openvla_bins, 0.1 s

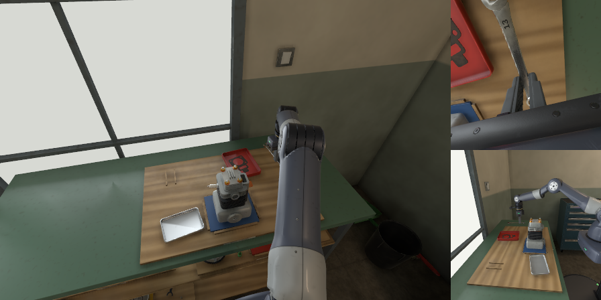R 237 36 962, 0 76 64, 95 -21 25, 12. Base. Camera 758, 0 -76 -66

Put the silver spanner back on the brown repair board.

128 139 138 128 132 132 0 128 128 128
